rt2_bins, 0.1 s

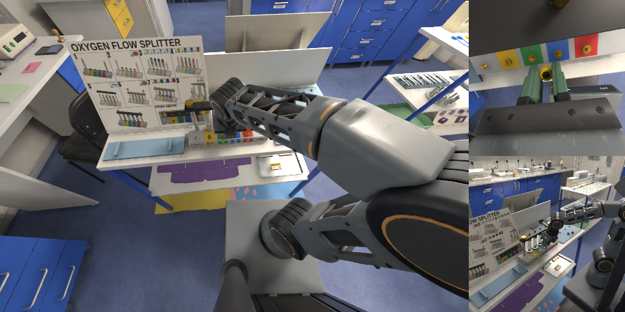R 357 178 86, 34 3 -94, 10 -100 0, 18. Base. Camera 8 166 495, 52 -1 -86, -1 -100 0

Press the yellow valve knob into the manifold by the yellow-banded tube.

0 128 142 127 128 128 128 254 128 128 128
